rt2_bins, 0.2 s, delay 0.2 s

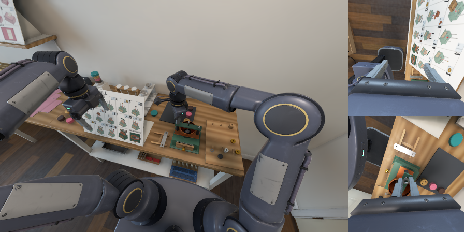R 412 96 186, 0 0 -100, 87 50 0, 17. L 271 409 281, -1 -1 -100, 100 0 -1, 100. Base. Camera 47 21 657, 63 16 -76, 24 -97 0

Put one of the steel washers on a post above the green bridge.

0 128 128 127 128 128 128 220 128 128 128 128 128 128 23 128 128 128
